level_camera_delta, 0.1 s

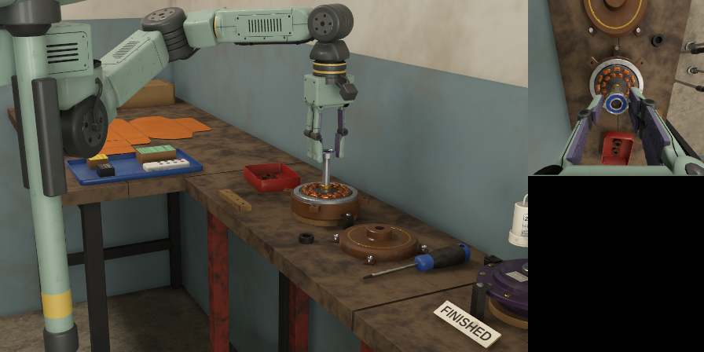R 125 345 1348, 0 100 0, -91 0 -42, 42. Base. Camera 1282, 0 28 96, 100 0 0

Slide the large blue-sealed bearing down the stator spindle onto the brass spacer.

R500499500500500500502
